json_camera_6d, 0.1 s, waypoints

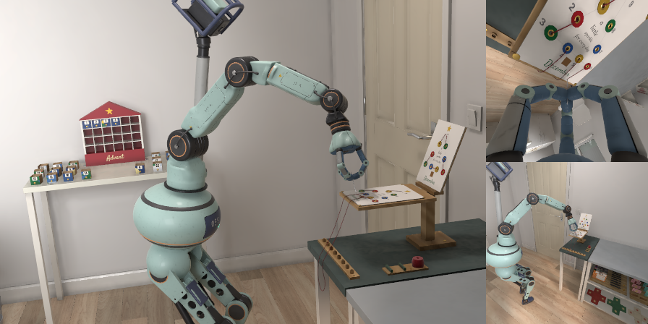R 329 54 1718, 18 95 -25, 32 -29 -90, 0, tips 0 -6 131, 6 4 132, -6 3 132. Base. Camera 1517, -7 -97 -24
{"arm": {"position": [0.329, 0.054, 1.718], "rotation": [0.929, -0.086, 0.359, 0.321, -0.294, -0.900], "gripper": 0.000, "thumb": [0.000, -0.006, 0.131], "index": [0.006, 0.004, 0.132], "middle": [-0.006, 0.003, 0.132]}, "base": [0.000, 0.000, 0.000]}

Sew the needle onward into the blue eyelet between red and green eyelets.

{"arm": {"position": [0.270, 0.055, 1.729], "rotation": [0.747, -0.227, 0.624, 0.602, -0.167, -0.781], "gripper": 0.000, "thumb": [0.000, -0.001, 0.128], "index": [-0.004, -0.002, 0.124], "middle": [0.004, -0.003, 0.123]}, "base": [0.000, 0.000, 0.000]}
